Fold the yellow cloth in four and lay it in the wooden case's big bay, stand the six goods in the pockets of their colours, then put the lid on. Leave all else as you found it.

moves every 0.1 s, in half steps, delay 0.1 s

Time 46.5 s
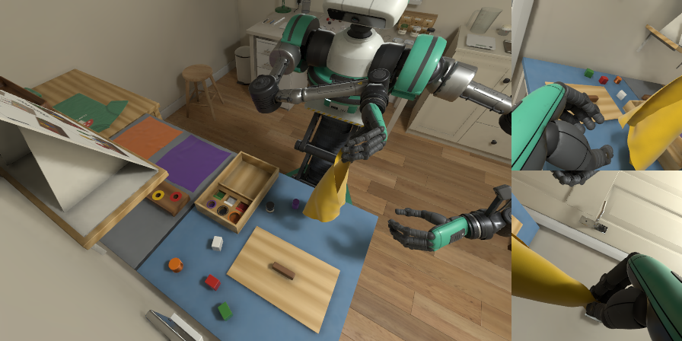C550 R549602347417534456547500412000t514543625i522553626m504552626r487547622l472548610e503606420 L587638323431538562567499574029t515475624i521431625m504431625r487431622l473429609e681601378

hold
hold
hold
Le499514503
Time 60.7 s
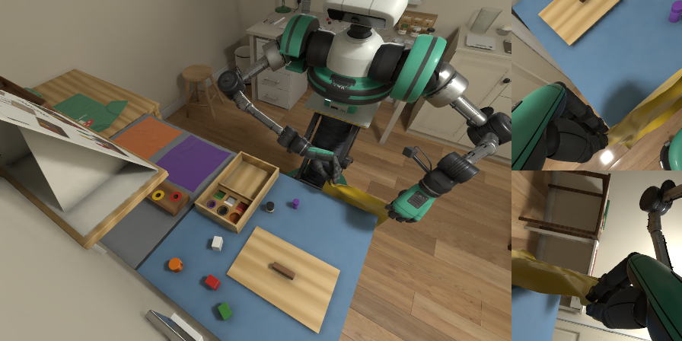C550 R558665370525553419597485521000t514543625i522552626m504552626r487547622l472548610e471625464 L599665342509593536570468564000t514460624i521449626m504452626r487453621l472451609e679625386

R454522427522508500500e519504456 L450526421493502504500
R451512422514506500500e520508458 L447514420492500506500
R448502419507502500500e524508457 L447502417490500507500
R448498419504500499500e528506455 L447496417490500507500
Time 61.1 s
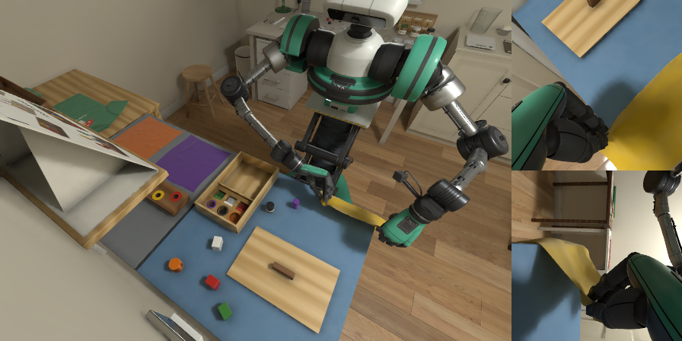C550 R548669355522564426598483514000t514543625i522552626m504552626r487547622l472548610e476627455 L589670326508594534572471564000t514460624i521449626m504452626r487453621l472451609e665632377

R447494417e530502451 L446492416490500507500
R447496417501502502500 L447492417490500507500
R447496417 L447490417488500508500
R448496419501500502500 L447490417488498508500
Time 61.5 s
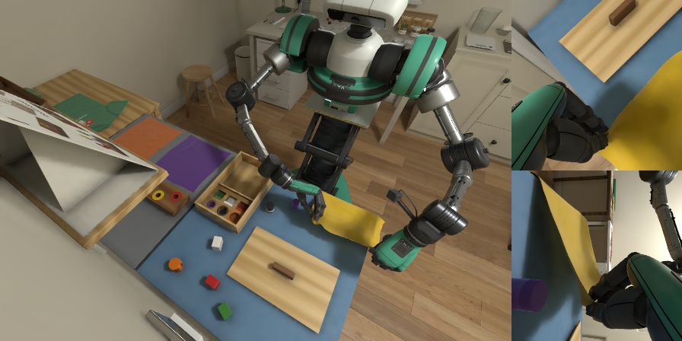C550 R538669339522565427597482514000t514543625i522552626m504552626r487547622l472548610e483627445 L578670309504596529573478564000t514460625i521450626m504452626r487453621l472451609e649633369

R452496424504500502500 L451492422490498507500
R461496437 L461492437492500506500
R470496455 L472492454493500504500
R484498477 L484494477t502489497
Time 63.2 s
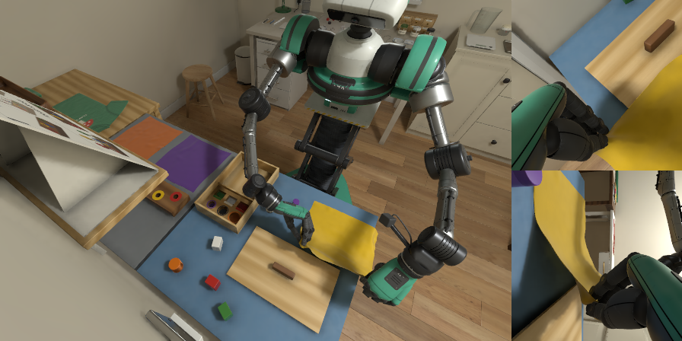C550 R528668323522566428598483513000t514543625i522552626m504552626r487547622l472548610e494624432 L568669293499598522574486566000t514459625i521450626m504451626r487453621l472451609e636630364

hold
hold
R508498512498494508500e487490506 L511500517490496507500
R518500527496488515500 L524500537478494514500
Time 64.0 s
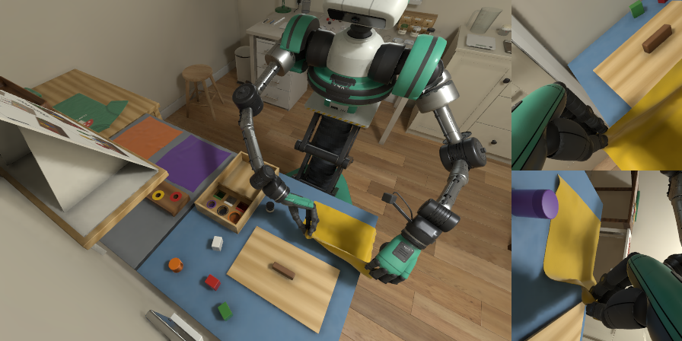C550 R534669333519566428595505530000t514543625i522552626m504552626r487547622l472548610e486621438 L576669306482598493568518571000t514459625i521449626m504451626r487453621l472451609e665636381

R530516552492470532500e477480513 L543520579465490523500
R532522555491468530500e481480511 L543528579467492522500
R532528555492470527500 L544532577471492517500
R531526554494476523500 L542532566477492513500
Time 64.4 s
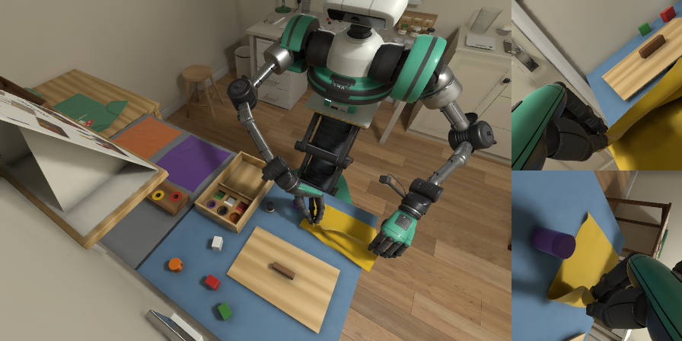C550 R540673344520565427584527547000t514543625i522552626m504552626r487547622l472548610e482618440 L584674321468590470560544567000t514460625i521449626m504452626r487453621l472451609e679640405

R527524547498484516500 L537530555484494508500
R524520539500492507500 L530528545491498504500
R521518534501496504500 L524524537
R518516531 L518520531
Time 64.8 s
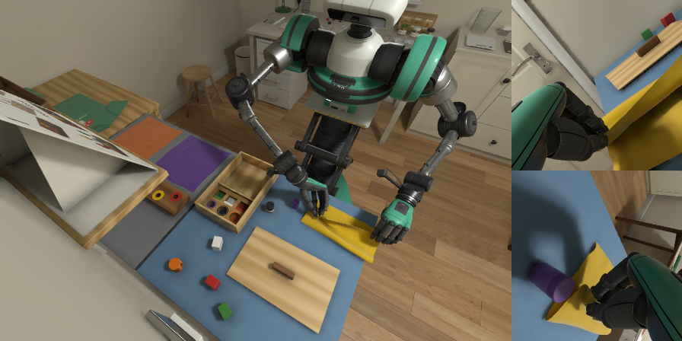C550 R545677352520566428578534553000t514543625i522552626m504552626r487547622l472548610e480618443 L590679330465586462556551565000t514459625i521449626m504452626r487453621l472451609e681642421

R513512523503500501500 L514516522500498500500
L508508512
R502500503 L502502503500500500500
hold
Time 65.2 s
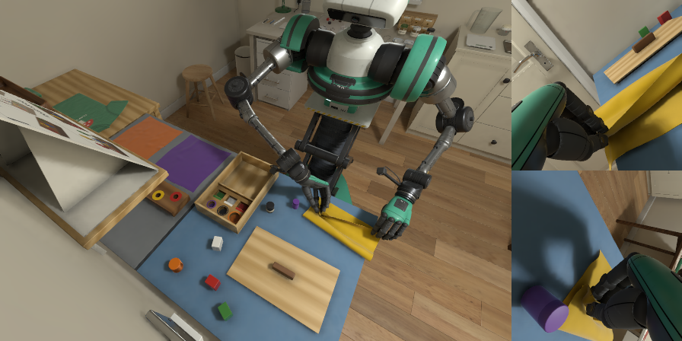C550 R547679355520567428578534553000t514543625i522552626m504552626r487547622l472548610e479619444 L592681333466586462556552565000t515459625i521449626m504452626r487453621l472451609e682642425

hold
R501498502
R508494512
R514490522
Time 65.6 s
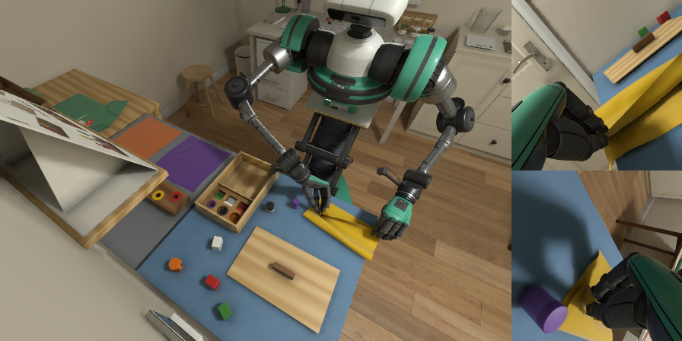C550 R548679356520567428578534553000t514543625i522552626m504552626r487547622l472548610e479619444 L592681333466586462556551565000t515459625i521449626m504452626r487453621l472451609e682641425

R520492530499506503500e487482509
R522498533498512504500e486480507
R520504530496516505500
R517510525498514504500
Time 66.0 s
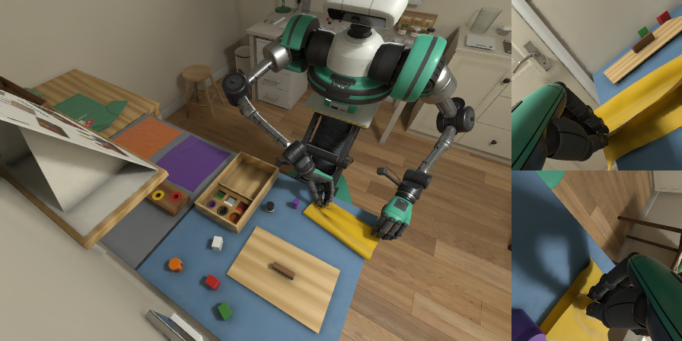C550 R552678362513566426580536547000t514543625i522552626m504552626r487547622l472548610e476616446 L592681333466586462556551565000t515459625i521449626m504452626r487453621l472451609e682642425

R511504512498510501500
R504502507
R501500502500500500500
hold
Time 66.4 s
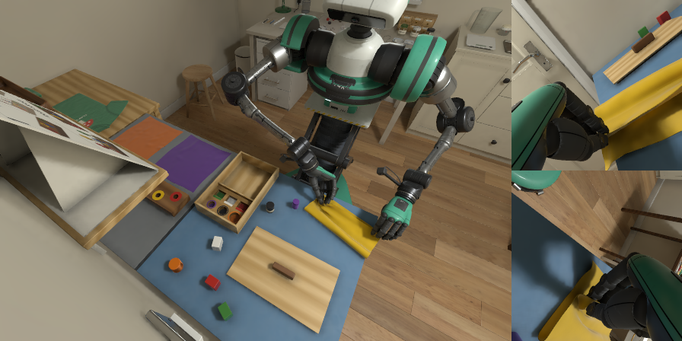C550 R553679364509566425582537543000t514543625i522552626m504552626r487547622l472548610e476616446 L592681333466586462556551565000t515459625i521449626m504452626r487453621l472451609e682641425

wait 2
Rt502509497i499494498m500497499r500501500l500502500 Lt501491497i500506498m500503498r500499501l500499500
Rt501500499i499501499m500503499r500507500l499506500 Lt501498498i500499499m500496499r500493501l499494501
Rt501490500i499509500m500510500r500514500l499515500 Lt500507499i500490501m500490499r500487501l499489501
Rt501486500i499512500m500511500r500516500l500516500 Lt500510500i500487501m500490499r500486500l501489500
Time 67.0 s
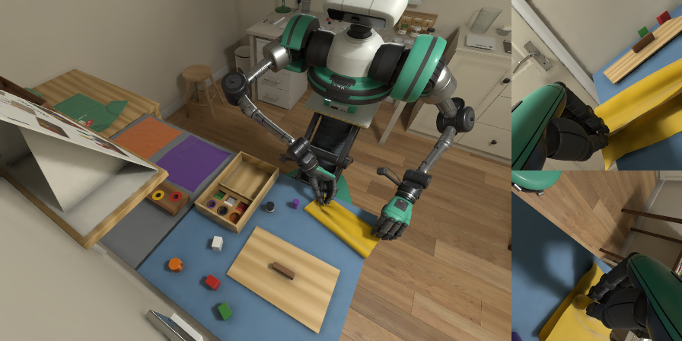C550 R553679364510566426582537544000t514542624i521553626m504554625r487551622l472552609e476616446 L592681333466586462556551565000t515461625i521449626m504450625r487449622l472447610e682641425

Rt501487500i500511500m500509500r500511500 Lt501510500i500485500m500488500r500490500l501490500
Rt500493500r500506500l501506500 Lt500505500i500494498l501494499
Rt500498500i500502500 Li500497499m500496501l500496500
hold
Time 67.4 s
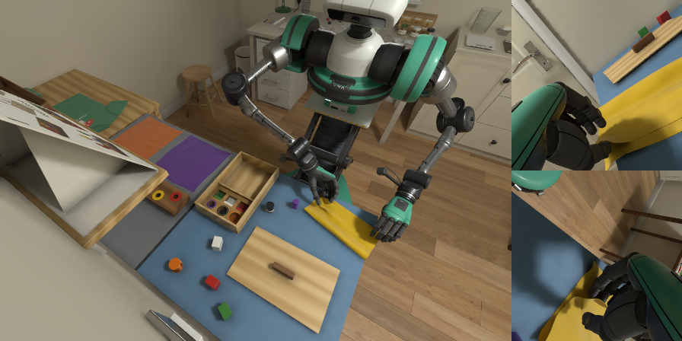C550 R553679364510566426582537544021t515529625i521565626m504565625r487565622l472567610e476616446 L592681333466586462556551565018t515470624i521437626m504437625r487437622l473436609e682641425

hold
hold
Le494508509
Le482520519
Le471528529
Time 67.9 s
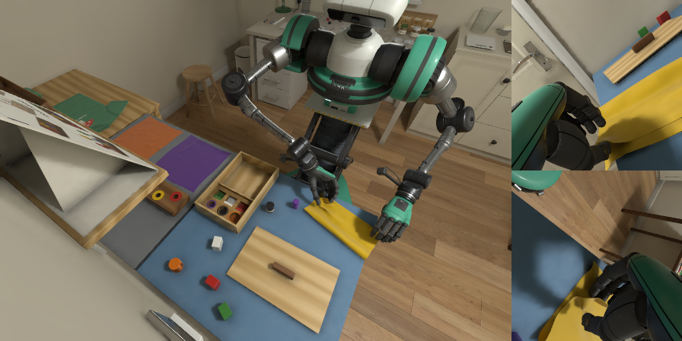C550 R553679364510566426582537544022t515529625i521565626m504565625r487565622l472567610e476616446 L592681333466586462556551565018t515470624i521436626m504437626r487437622l473434610e680643427

Le464532533
Le461534536
Le455536537
L500500500e446538538
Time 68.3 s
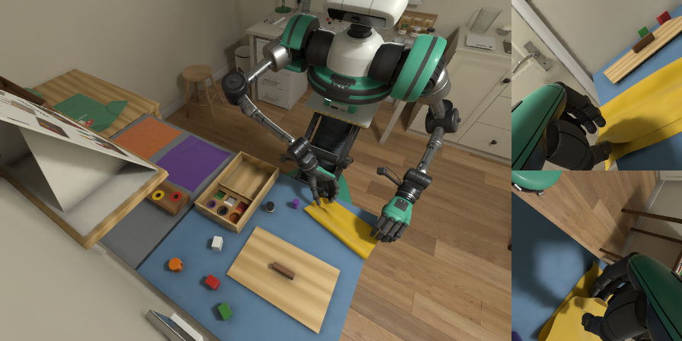C550 R553679364510566426582537544021t515529625i521565626m504565625r487565622l472567610e476616446 L592681333466586462556551565018t515470624i521436626m504437626r487437622l473434610e673650433

R501498502 L501500502e442534539
R509494511 L511496512e469514537
R522488522 L523486523
R533476531 L536474532
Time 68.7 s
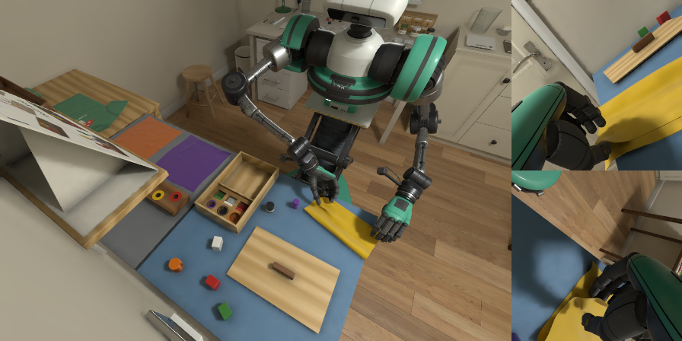C550 R554678365510566426582537544021t515529625i521565626m504565625r487565622l472567610e476615446 L593680334466586462556551565018t515470624i521436626m504437626r487437622l473434610e667653441

R537464533 L537458533
R528442527500502500500 L533438528500506500500
R514422522502504499500 L526424521500514500500e559452494
R488420525510516493500e478460517 L521440513500530500500e575436462
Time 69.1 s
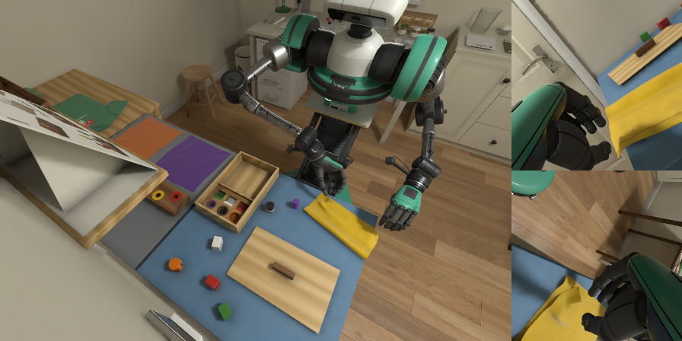C550 R560669371509566425582538543021t515529625i521565626m504565625r487565622l472567610e474611446 L600670341465586463558551563018t515470624i521436626m504437626r487437622l473434610e676644444

R462432533521530488500e468462538 L518468505501544502500e572436445
R435448539529544483500e461470560 L517490501499552503500e547458440
R417460545534554479500e458478578 L516496499501556504500
R405468549538558477500e461480589 L512500499501558504500
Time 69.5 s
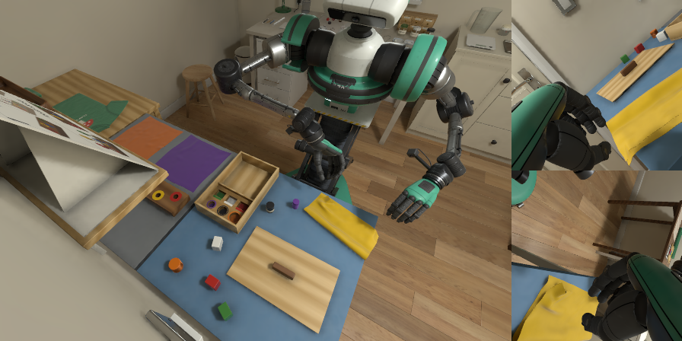C550 R551657379499576435593524528021t515529625i521565626m504565625r487565622l472567610e467605457 L603665343454585475574552543018t515470624i521436626m504437626r487437622l473434610e686636433

R402468548539560479500e467476592 L512500499499558506500
R401470547540560478500e474476592 L512504499499558503500
R401470547540560478500 L512502499499560503500
R400472548539560479500 L512504499499560503500
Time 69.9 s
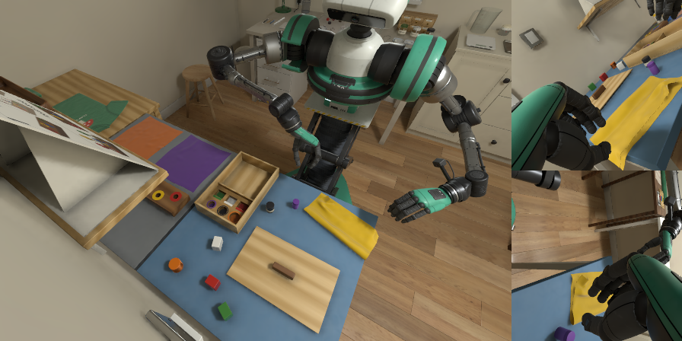C550 R531651389491591460599507491021t515529625i521565626m504565625r487565622l472567610e461600476 L605665343446584495584554510018t515470624i521436626m504437626r487437622l473434610e685637418

R398472549539558479500 L512504499499558503500
R396474550534556479500 L510504501501558502500
R396478553529552483500 L510502501501558502500e481476407
R398484556524546486500 L510502501499556503500e476476413
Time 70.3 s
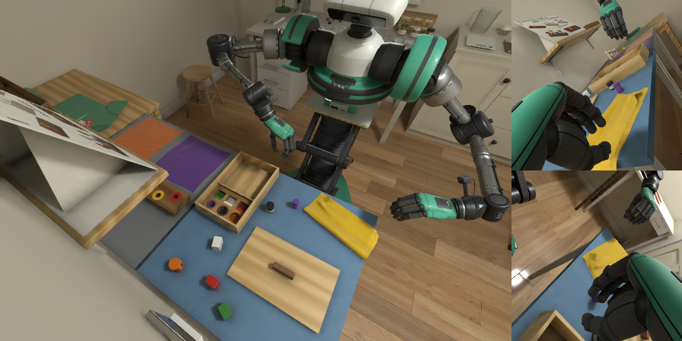C550 R511646401494599487589499454021t515529625i521565626m504565625r487565622l472567610e461597494 L608666344447583518579556476018t515470624i521436626m504437626r487437622l473434610e682634400

R400488559519540489500 L509504499498554501500
R400490562512536492500 L507502500498544501500
R401496564507532496500 L506502501500532500500
R403498567504526499500 L504500502500518500500
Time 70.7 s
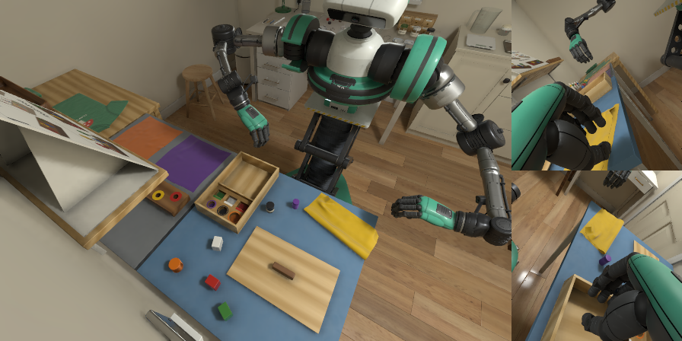C550 R491643413500600499573499432021t515529625i521565626m504565625r487565622l472567610e465594512 L610666345454582535565557450018t515470624i521436626m504437626r487437622l473434610e675632388

R405498566503524501500 L500500500
R403498564501524502500
R405500566502524499500
R405502566502524499500e529496548
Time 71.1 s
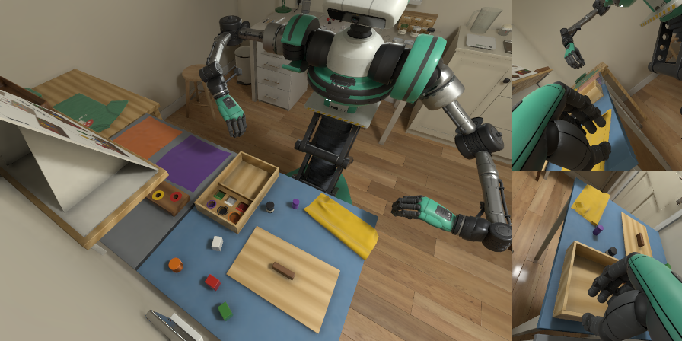C550 R472643426500600500560500420021t515529625i521565626m504565625r487565622l472567610e472592526 L610666345456582537563557447018t515470624i521436626m504437626r487437622l473434610e674633387

R405500566501524502500e528500539
R408500564501522502500e523502531
R415500559501520502500
R430500547501518502500
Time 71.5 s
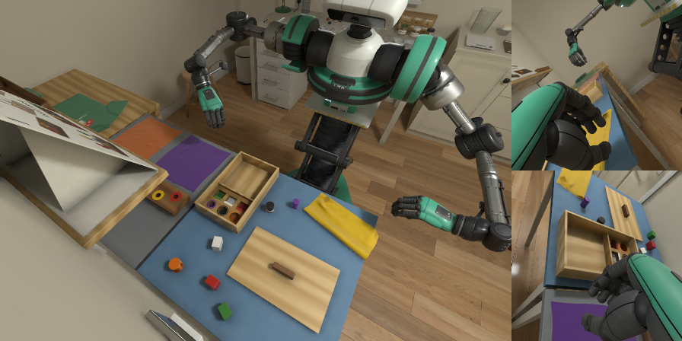C550 R453643439500600500546500411021t515529625i521565626m504565625r487565622l472567610e477591532 L610666345456582537563557447018t515470624i521436626m504437626r487437622l473434610e674633387

R451500535501514502500
R473500521
hold
hold
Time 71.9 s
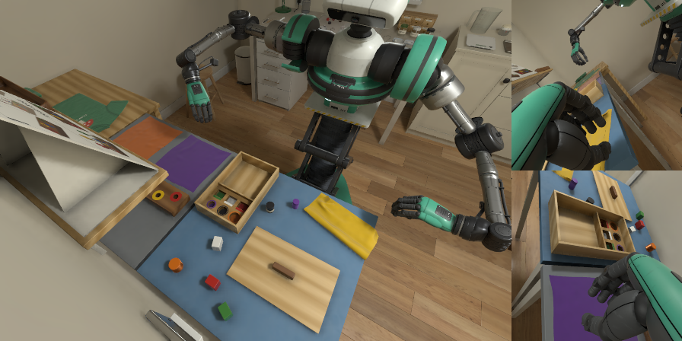C550 R444643445500600500539500408021t515529625i521565626m504565625r487565622l472567610e478591534 L610666345456582537563557447018t515470624i521436626m504437626r487437622l473434610e674633387

hold
hold
hold
B503501500
B510503501
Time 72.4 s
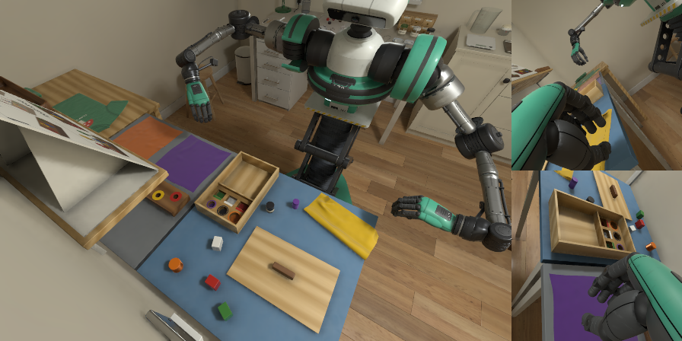C550 R444643445499600500539500408021t515529625i521565626m504565625r487565622l472567610e478591533 L610666345456582537563557447018t515470624i521436626m504437626r487437622l473434610e674633386

B520505501
B529507501
R497502492502500499500 B536509502
B540510502
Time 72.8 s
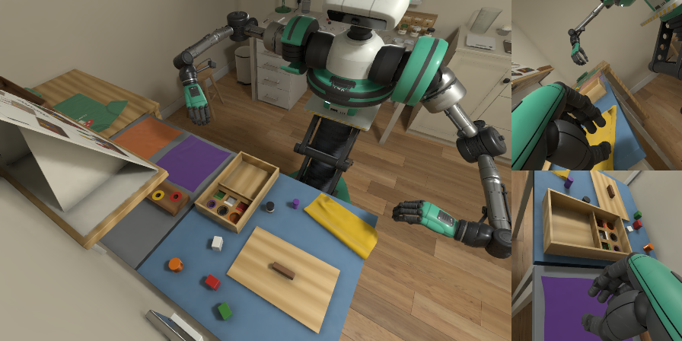C550 R441643436499600500539500408021t515529625i521565626m504565625r487565622l472567610e474591523 L608666336456582537563557447018t515470624i521436626m504437626r487437622l473434610e671633376

B541510502
B539510502
B535509502
B528507501
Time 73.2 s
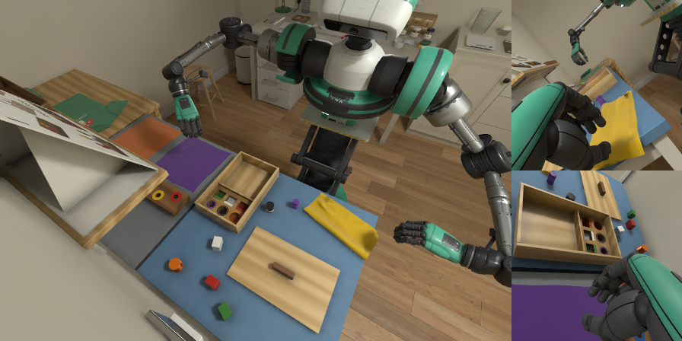C550 R436643419500600501540501408021t515529625i521565626m504565625r487565622l472567610e469591506 L603666320456582537563557448018t515470624i521436626m504437626r487437622l473434610e667633362

B520505501
R501498504 B510503501
hold
hold
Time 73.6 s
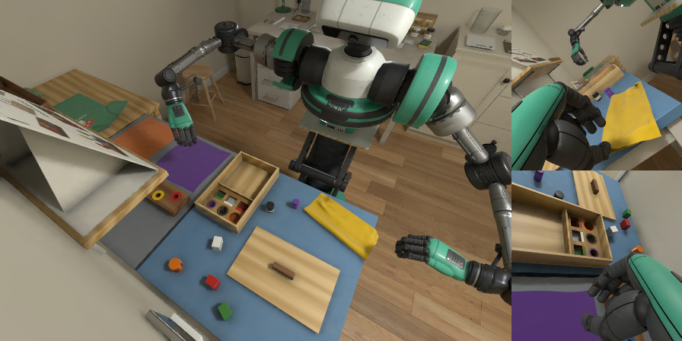C550 R434644411500600501540501408021t515529625i521565626m504565625r487565622l472567610e467591501 L602667313456582537563557448018t515470624i521436626m504437626r487437622l473434610e665633356

hold
hold
hold
L500500500
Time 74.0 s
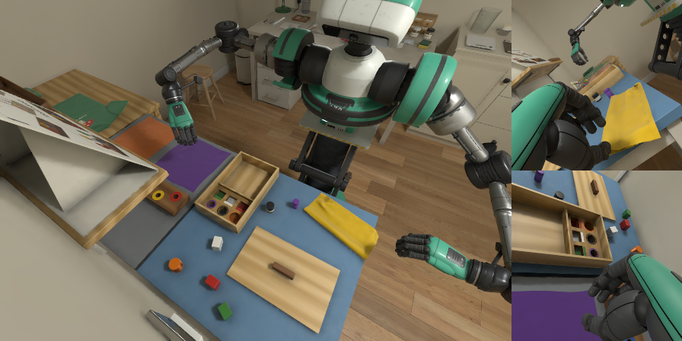C550 R434643412500600500540501408021t515529625i521565626m504565625r487565622l472567610e467591501 L602666314456582536563557448018t515470624i521436626m504437626r487437622l473434610e665633357

hold
hold
hold
hold
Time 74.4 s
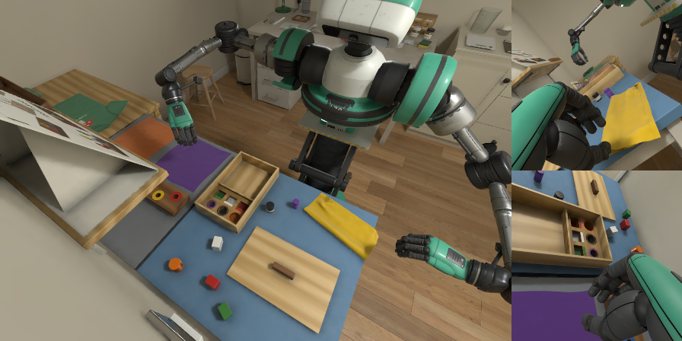C550 R434643412500600500540501408021t515529625i521565626m504565625r487565622l472567610e467591501 L602666314456582536563557448018t515470624i521436626m504437626r487437622l473434610e665633357

Lt500504501i500496500m500495500r500495499l500495500
Lt500510501i500490500m500490500r500491499l500491500
Lt500515500i500486500m500486500r500487500l500485500
Lm500489500r500488500
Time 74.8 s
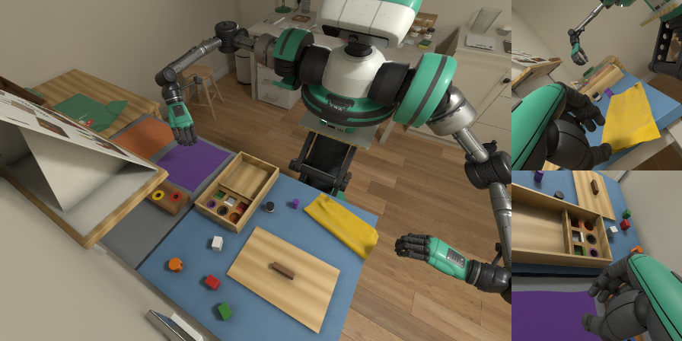C550 R434643412500600500540501408021t515529625i521565626m504565625r487565622l472567610e467591501 L602666314456582536563557448032t515476625i521430626m504430626r487430621l473427610e665633357

hold
hold
hold
hold
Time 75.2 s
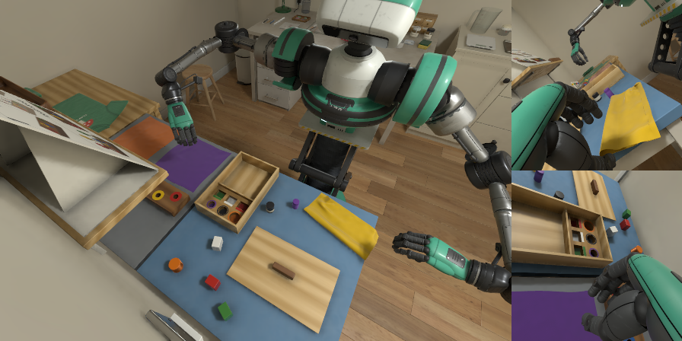C550 R434643412500600500540501408021t515529625i521565626m504565625r487565622l472567610e467591501 L602666314456582536563557448049t515485624i521421626m504421626r487420621l473418610e665633357

L498506501502502503500
L495522503508504509500
L491544508514508514500
L484568516519512521500e447536482
L477582520519514521500e441532479
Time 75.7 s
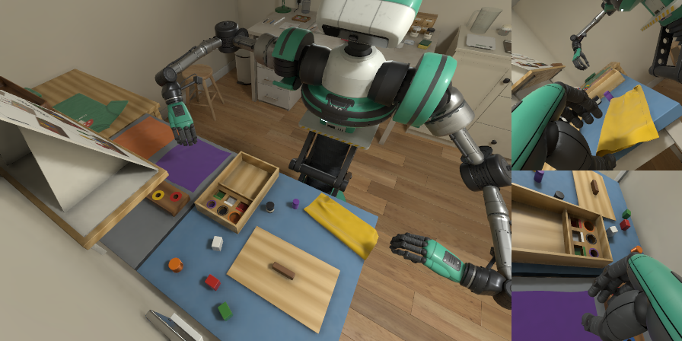C550 R434643412500600500540501408021t515529625i521565626m504565625r487565622l472567610e467591501 L601672315451576544557565450049t515485624i521421626m504421626r487420621l473418610e658638355

L473582525514510514500e448530487
L471568529
L469542533501502502500
L469520533
